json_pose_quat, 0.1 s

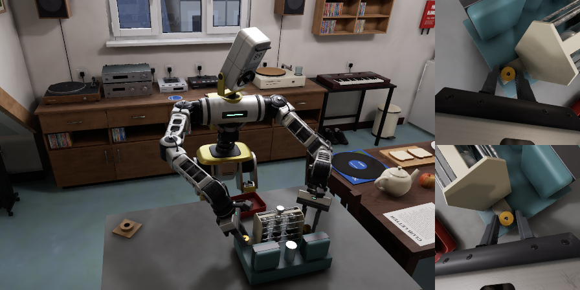R 636 -101 75, 17 47 -87, 94 -33 0, 33. L 625 137 74, 39 -31 -87, -64 -77 0, 32. Base. Camera 1403 -371 856, -86 20 -47, 21 98 1
{"right": {"position": [0.636, -0.101, 0.075], "rotation": [0.150, -0.789, -0.557, -0.211], "gripper": 0.033}, "left": {"position": [0.625, 0.137, 0.074], "rotation": [0.085, 0.909, -0.326, 0.244], "gripper": 0.032}, "base": [0.000, 0.000, 0.000]}

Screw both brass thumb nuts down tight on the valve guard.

{"right": {"position": [0.637, -0.100, 0.075], "rotation": [0.171, -0.729, -0.633, -0.195]}, "left": {"rotation": [0.060, 0.937, -0.234, 0.251]}}
